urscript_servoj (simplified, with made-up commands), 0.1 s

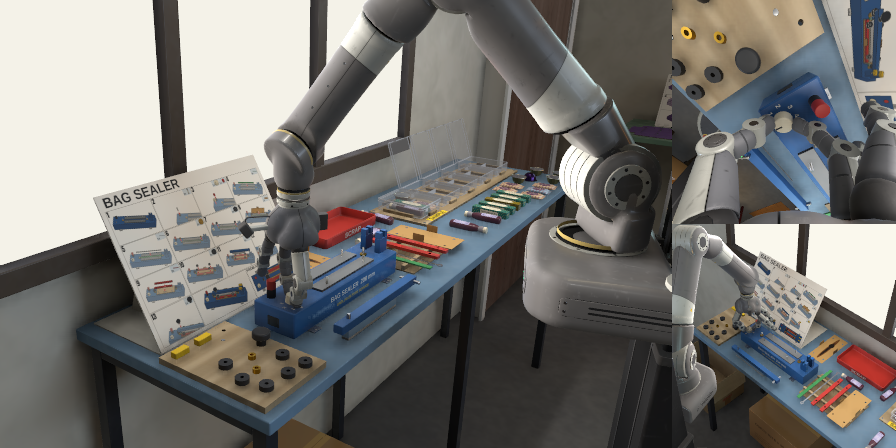R joints -21 36 -21 110 8 43 28, 575 22 70, 1 -2 -100, 62 -78 2, 21, tips 0 -24 174, 30 106 170, 0 20 176, -30 110 169. Torso joints 770. Base. Camera 195 1032 595, 27 -90 -34, -96 -29 3
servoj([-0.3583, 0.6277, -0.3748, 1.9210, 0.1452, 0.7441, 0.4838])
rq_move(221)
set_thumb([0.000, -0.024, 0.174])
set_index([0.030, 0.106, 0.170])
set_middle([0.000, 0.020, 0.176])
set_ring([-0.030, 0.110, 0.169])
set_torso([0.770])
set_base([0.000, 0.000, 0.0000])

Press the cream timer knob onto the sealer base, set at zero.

servoj([-0.3539, 0.6380, -0.3697, 1.9196, 0.1524, 0.7349, 0.4828])
rq_move(244)
set_thumb([0.000, -0.013, 0.171])
set_index([0.030, 0.098, 0.174])
set_middle([0.000, 0.002, 0.170])
set_ring([-0.030, 0.105, 0.172])
